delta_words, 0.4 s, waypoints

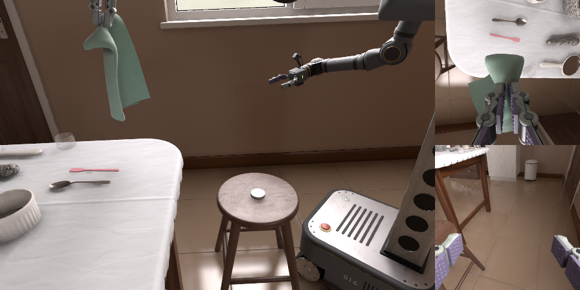R 255 336 1220, -91 26 -31, -31 5 95, 106. L -224 12 573, -28 96 -1, -94 -28 -19, 7. Camera 1054, -2 46 89, 100 4 0

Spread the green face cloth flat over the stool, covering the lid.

R right 0 tipaway 0 L right 13 down 17 away 90 tipaway 12 ccw 17 tipright 5 close 1
